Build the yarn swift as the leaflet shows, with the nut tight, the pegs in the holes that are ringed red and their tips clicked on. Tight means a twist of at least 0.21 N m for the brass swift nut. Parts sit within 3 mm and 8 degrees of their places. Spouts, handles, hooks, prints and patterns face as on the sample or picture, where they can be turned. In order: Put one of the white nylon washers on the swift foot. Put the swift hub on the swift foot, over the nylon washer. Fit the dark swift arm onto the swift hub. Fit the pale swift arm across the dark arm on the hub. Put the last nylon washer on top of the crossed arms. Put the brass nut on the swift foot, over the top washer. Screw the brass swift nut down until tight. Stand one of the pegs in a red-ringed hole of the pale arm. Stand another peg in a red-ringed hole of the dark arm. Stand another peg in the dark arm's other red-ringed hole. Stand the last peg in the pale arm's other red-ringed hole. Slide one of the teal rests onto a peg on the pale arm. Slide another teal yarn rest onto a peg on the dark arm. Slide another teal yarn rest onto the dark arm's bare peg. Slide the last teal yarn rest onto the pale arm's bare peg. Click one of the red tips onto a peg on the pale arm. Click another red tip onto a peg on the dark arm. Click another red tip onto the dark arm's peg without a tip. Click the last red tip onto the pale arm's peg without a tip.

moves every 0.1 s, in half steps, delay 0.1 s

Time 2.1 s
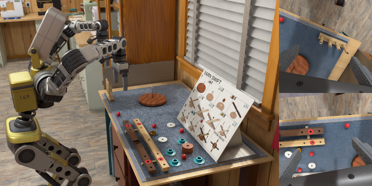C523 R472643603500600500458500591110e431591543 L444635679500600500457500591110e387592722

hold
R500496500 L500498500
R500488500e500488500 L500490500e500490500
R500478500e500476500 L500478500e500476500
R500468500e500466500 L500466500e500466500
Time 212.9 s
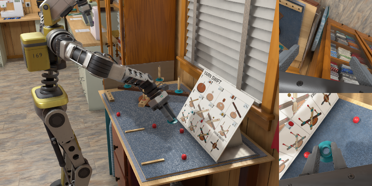C523 R532668565558575468452500413025e458594534 L416591750523597511457500590110e345576764

R450470592500490500500
R452470592500488500500
R452470592500488500500e535498533
R452468594500490500500e544494542
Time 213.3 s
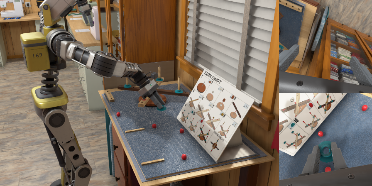C523 R521661585560575473459500409025e462594538 L416591750523597511457500590110e345576764

R450468592500490502500
R450468592500490502500
R450468592500488500500
R450468594500488500500
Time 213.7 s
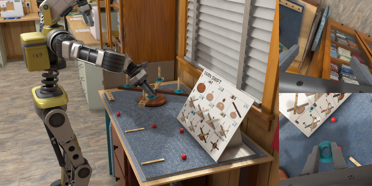C523 R510654605562575478466500406025e472594548 L416591750523597511457500590110e345576764

R450468594500490500500e550494584
R452468592500490500500e544492594
R454470586500490500500e538482590
R457478576500490502500e530464589
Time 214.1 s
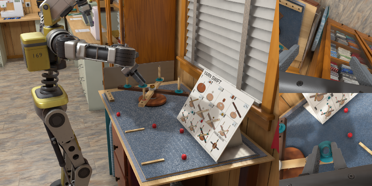C523 R499647626564575483474500403025e482593566 L416591750523597511457500590110e345576764

R472494553e517462569
R485510529500496500500e508472544
R494514510e503486518
Re500496504
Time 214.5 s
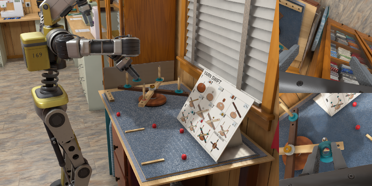C523 R493645638564575486479499402025e486587581 L416592750523597511457500590110e344576764

hold
hold
R514502495
R528502493
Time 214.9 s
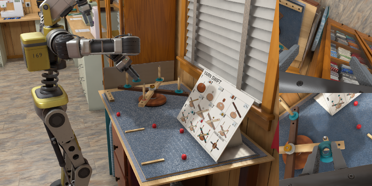C523 R493646638564575487480500402025e486586582 L416591750523597511457500590110e345576764

R536502492
R534504493
R528508493
R522512495
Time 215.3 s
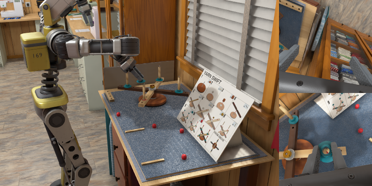C523 R499646636564575486480500402025e485586578 L416591750523597511457500591110e345576764

R512518497
R504522500
R500524500
R498524500
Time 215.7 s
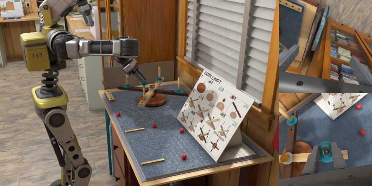C523 R502650636564575487480500402025e485588576 L416591750523597511457500590110e345576764

hold
R500504500
hold
R500500500
R500504500
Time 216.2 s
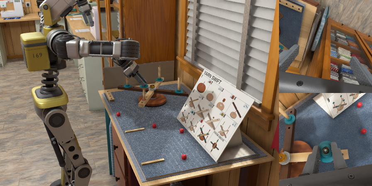C523 R502653636564575487480500402025e485589577 L416591750523597511457500590110e345576764

R500518500
R500538500
R500554500e503520512
R500562500
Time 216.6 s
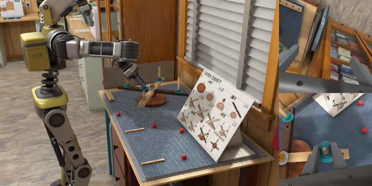C523 R502657636564575487480500402025e485592578 L416591750523597511457500590110e345576764

R500558500
R500550500
R500538500
R498528500
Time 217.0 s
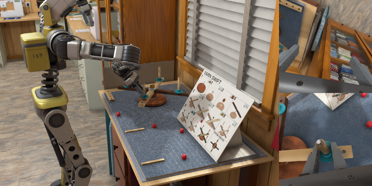C523 R502670636564575486480500402025e486598581 L416591750523597511457500590110e345576764

hold
R500504500
hold
hold
R500504500500500502513
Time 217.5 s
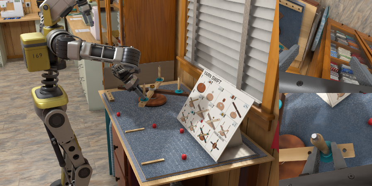C523 R502673636565575486480500402024e485600581 L416591750523597511457500591110e345576764

hold
hold
hold
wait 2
R486482503
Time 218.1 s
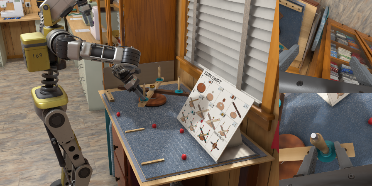C523 R502673636564576486480500402037e485600581 L416591750523597511457500590110e345576764

R472464505
R464456508
R464458508
R472474495e502486502
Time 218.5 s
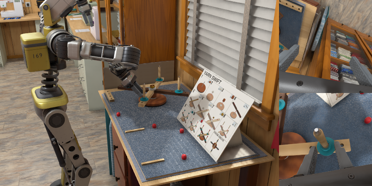C523 R497667637564576487480500402037e486598582 L416591750523597511457500590110e345576764

R483490479
R488502452500500502500
R493506432500498504500
R519510421502496504500
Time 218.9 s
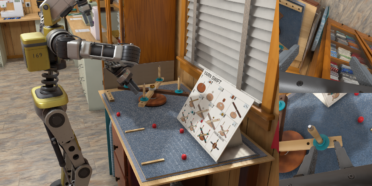C523 R492664632564576487480500402037e485596578 L416592750523597511457500590110e345576764

R545512420502496504500e461478394
R563514423500496504500e456478404
R571514431e457486420
R575516437500496502500e459492438
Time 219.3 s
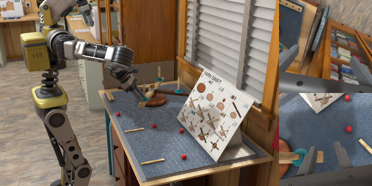C523 R500666615562578489483500401037e478592557 L416591750523597511457500591110e345576764

R577518439500496504500e464490447
R579518439500498504500
R578518441500498502500
R578520441500496502500
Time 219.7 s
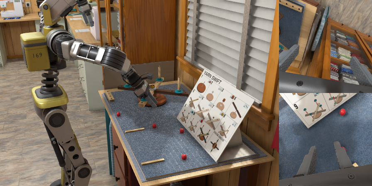C523 R517670601560580491485500401037e470591545 L416591750523597511457500591110e345576764

R577522439
R577522439502498504500
R576522441502498504496
R570522447500498502500
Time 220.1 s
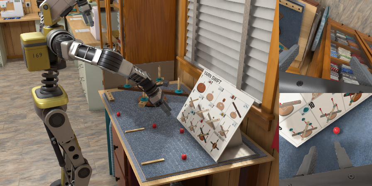C523 R534675588558581492487500401037e467592543 L416591750523597511457500591110e344576764

R558524455
R537530472500498500500
R515534487
R504522496
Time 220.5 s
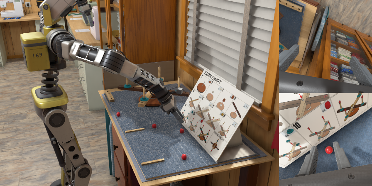C523 R547681579557582494489500401033e470594545 L416591750523597511457500590110e345576764

R502508500
hold
hold
R498516500
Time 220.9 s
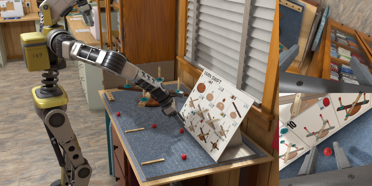C523 R547684578557582494489500401033e471595547 L416591750523597511457500590110e345576764

R498532500
R498538500
R498534500
R500532500
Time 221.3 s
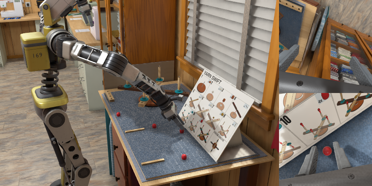C523 R547689578557582494489500401033e472597549 L416591750523597511457500590110e345576764

R500528500
R500516500
hold
hold
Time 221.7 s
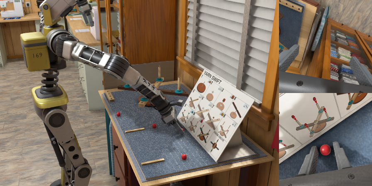C523 R547695578557582493489500401033e473600551 L416591750523597511457500590110e345576764

R500500500500500502466
hold
R500500500500500500500
hold
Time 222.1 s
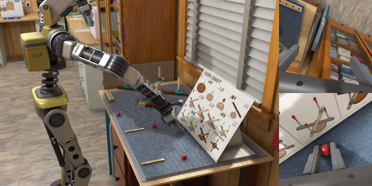C523 R547695578557582494489500401020e473600551 L416591750523597511457500590110e345576764

hold
hold
R500480502
R499460512500498500500
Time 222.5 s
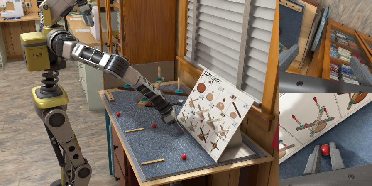C523 R547694578557582493489500401019e473600551 L416591750523597511457500590110e345576764

R494450538500494500500e498474492
R489452565500490500500e506476504
R484458587500486500500e515484517
R482464599500484500500
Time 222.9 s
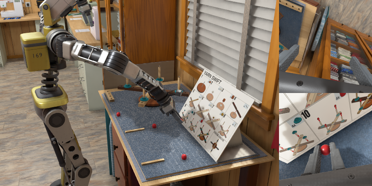C523 R545684588557582497494500400019e473596549 L416592750523597511457500590110e345576764

R482466603500484500500
R482468603500484500500
R482468601500486500500e524488539
R482468601500486500500e526486547
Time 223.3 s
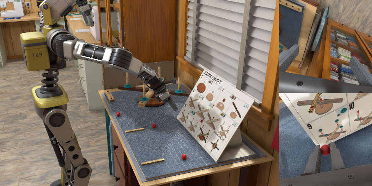C523 R541677610557582503506500400019e477594555 L416592750523597511457500590110e344576764

R480468601500484500500e524490549
R480466603500484500500e522488553 Le498500500
R480468601500484500500e522486557
R482466601500484500500e521488559
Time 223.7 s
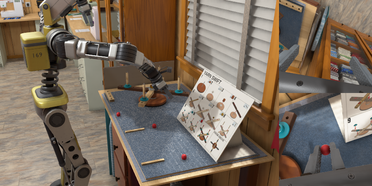C523 R537669633557582510518500402019e482591566 L416592750523597511457500590110e344576764

R482466603502484500500e517488561
R482468601502484500500e515486565
R482468601500484500500e511486566
R482466601500484500500
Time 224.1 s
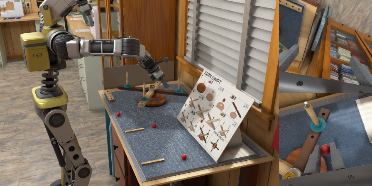C523 R533662655555582517529500404019e486588580 L416591750523597511457500590110e345576764

R480466601500486500500
R480466601500486500500
R480468601500484500500
R482468601500484500500e493492578
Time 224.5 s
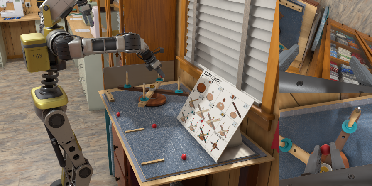C523 R529655677553582523540500408019e487586595 L416591750523597511457500590110e345576764

R480466601502484500500e489490579
R480466601502484500500e483490577
R482470593500486500500e479496573
R485474583500486500500
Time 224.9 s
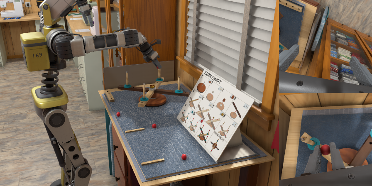C523 R525648699549582529550500414019e485585612 L416592750523597511457500590110e344576764

R488494555
R493510528502496498500
R498512510
hold
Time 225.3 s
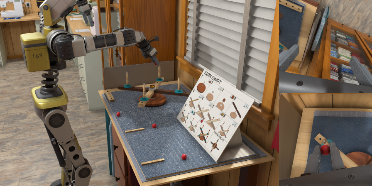C523 R523647709548582532555500416019e481586623 L416591750523597511457500590110e345576764

hold
R500500500
R502500502
R510502508
R519504513
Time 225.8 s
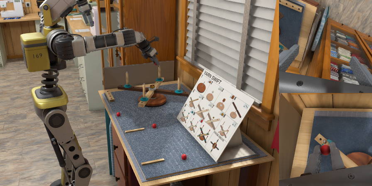C523 R523647709548581532555500416019e481586623 L416591750523597511457500590110e345576764

R521506515
R519508513500500500500
R510510508
R504514504
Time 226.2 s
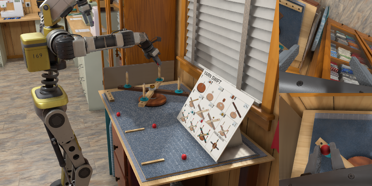C523 R527649712548582532555500416019e479589627 L416591750523597511457500590110e345576764

R502514500
R500514500
R500512498
hold
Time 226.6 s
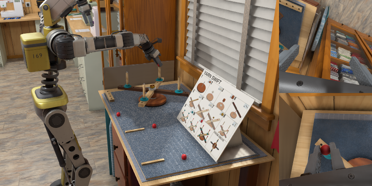C523 R527651713549581532555500417019e478591628 L415591750523597511457500590110e345576764

hold
R500516498
R500520498
R500524498
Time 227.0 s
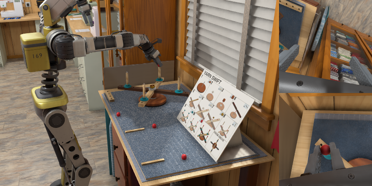C523 R528651713549581532555500417019e479591628 L415591750523597511457500590110e345576764

R500528498
R500526498
hold
hold
R500524498
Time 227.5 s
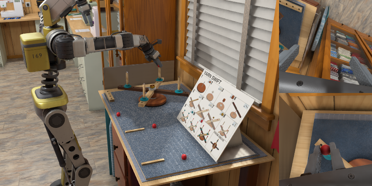C523 R528652713549581533555500417019e478592628 L415591750523597511457500590110e345576764

R500526498
hold
R498526496
hold
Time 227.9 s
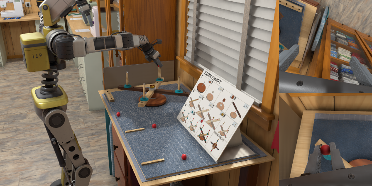C523 R528652713550580533555500417019e478592628 L415591750524597511457500590110e345576764

hold
R500516496
R500506496496500504513
R500504498
hold
